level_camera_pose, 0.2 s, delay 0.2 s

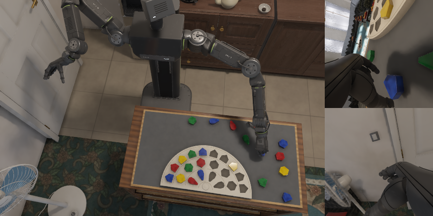R -579 1102 659, -21 53 -82, -96 6 28, 81, tips 13 -10 103, 18 89 104, 3 90 105, -11 90 102, -24 88 86. L 495 1515 406, 46 87 -15, 32 0 95, 39, tips 12 -4 105, 13 -75 106, 5 -36 62, -8 -34 55, -18 -33 50. Base. Camera 1570, -4 91 41, 100 5 0
R355775415479553418404506528081t500500500i500500500m500500500r500500500l500500500 L624879352546587485532500595039t500500500i500500500m500500500r500500500l500500500 B500500500

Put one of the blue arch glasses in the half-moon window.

R355776415479553418404506528081 L624880352546587484533500594039t500499500
